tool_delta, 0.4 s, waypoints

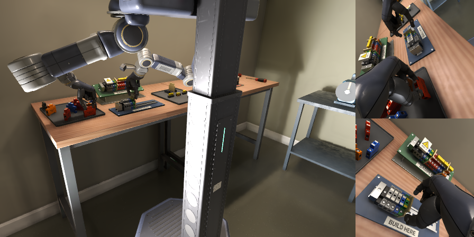R -231 337 1107, 0 100 2, -63 -2 77, 33, tips 15 13 124, 16 79 125, 6 44 74, -10 40 66, -22 39 60. L -415 357 975, 2 100 3, -69 3 -72, 11, tips 15 -28 124, 16 -64 125, 6 -44 69, -10 -40 61, -21 -40 55. Base. Camera 1235, 1 39 92, 100 -3 0

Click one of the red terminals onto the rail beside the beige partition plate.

R476510475500500500501t500500500i500500500m500500499l500500500 L500499462500500500489t501496499i501504498m500500497r500500497l500500498
